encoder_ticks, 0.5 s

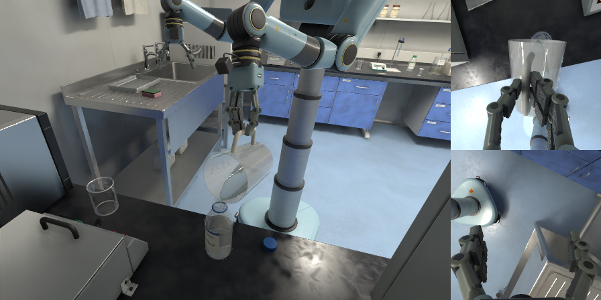R joints 29 0 86 13 -111 -66, 531 -193 347, 7 21 -97, 94 -33 0, 104. L joints 29 2 80 -17 -99 -158, 556 327 316, 15 32 -94, 47 -86 -22, 11. Torso joints 744. Camera 845 735 557, -44 -74 -51, -87 49 4
2383,2049,3025,2200,788,1301,104,2373,2068,2954,1853,927,250,11,744

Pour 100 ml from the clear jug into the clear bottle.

2383,2049,3025,2199,788,1301,104,2379,2070,2948,1860,923,249,0,744
